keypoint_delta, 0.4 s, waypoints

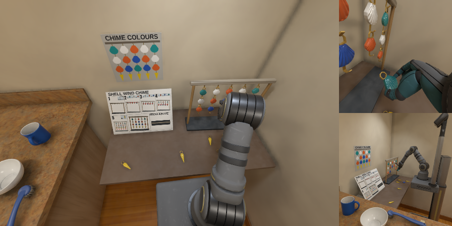R 386 636 522, 8 86 50, 100 -6 -6, 23, tips 13 15 104, 12 63 105, 6 37 58. Base. Head -7 49. Camera 820, 0 75 66, 100 0 0

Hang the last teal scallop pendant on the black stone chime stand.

R482499520491460546462465553t500505499i501495499m500500500 B500501500 E496499
